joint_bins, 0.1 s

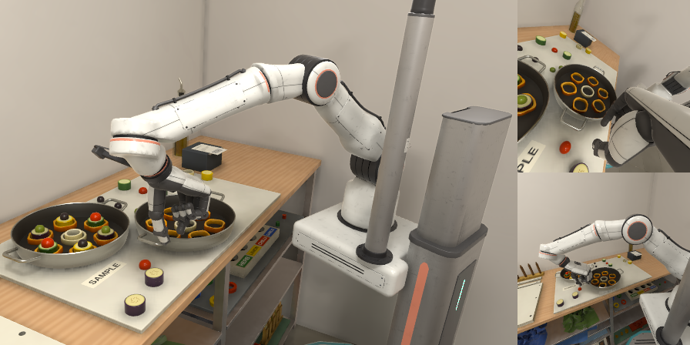R joints -79 44 65 -65 132 106, 243 541 101, 1 0 -100, 27 -96 1, 17, tips 22 40 175, 22 95 176, 9 62 103, -14 57 91, -30 56 82. Torso joints 530. Base. Camera -501 1053 599, 65 -68 -35, -70 -71 8

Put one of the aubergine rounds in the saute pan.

124 139 113 121 133 118 53 128 128 128 128 128 128 128 128 128 128 128 128 128 128 128 128 128 128 128
